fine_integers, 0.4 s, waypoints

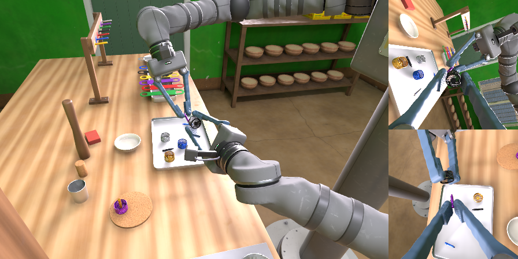R 583 -212 931, -19 53 -82, 98 11 -15, 3. L 571 -142 940, 13 -98 -13, -47 -18 86, 28. Camera 747 346 1308, -27 -76 -60, -95 32 2
58265,-21244,93073,-17622,-18873,-3710,342,57139,-14244,94007,16950,-3284,4817,2843

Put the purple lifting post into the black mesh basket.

59259,-23304,100187,-17907,-15089,-3607,85,57362,-16343,99751,13696,2371,-1685,2369
